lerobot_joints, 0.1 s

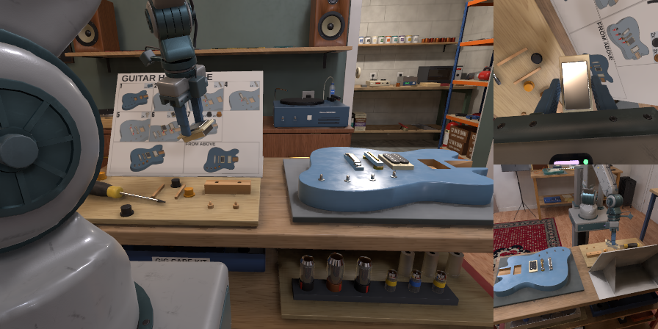R joints 29 21 34 117 -30 28 -42, 561 17 1013, 33 -4 -94, 87 -36 32, 45. Torso joints 546. Camera -96 -152 1134, 95 7 -31, 7 -100 -2
{"j1.pos": 28.5, "j2.pos": 21.4, "j3.pos": 34.2, "j4.pos": 117.3, "j5.pos": -29.6, "j6.pos": 28.0, "j7.pos": -42.2, "grip.pos": 41, "t1.pos": 546.3}

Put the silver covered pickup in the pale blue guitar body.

{"j1.pos": 28.4, "j2.pos": 19.9, "j3.pos": 26.5, "j4.pos": 119.0, "j5.pos": -34.3, "j6.pos": 23.3, "j7.pos": -36.0, "grip.pos": 37, "t1.pos": 546.3}
